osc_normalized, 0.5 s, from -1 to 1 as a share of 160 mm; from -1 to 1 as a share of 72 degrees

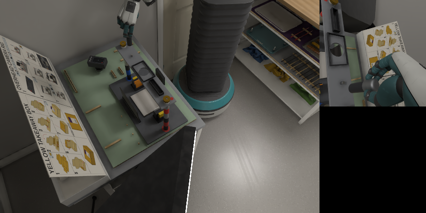R 475 -539 1220, -5 -25 -97, 98 -21 0, 17, tips 14 29 124, 24 60 126, 6 62 125, -10 43 56, -22 42 51. Base. Camera 1312 -424 1948, -53 1 -85, 3 100 -1

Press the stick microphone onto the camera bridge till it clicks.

[0.094, -0.005, -0.175, 0.001, 0.001, 0.036, 0.95, 0.000, 0.000, 0.000, 0.000, 0.000, 0.000, 0.000, 0.000, 0.000, 0.000, 0.000, 0.000, 0.000, 0.000, 0.000, 0.000, 0.000, 0.000]
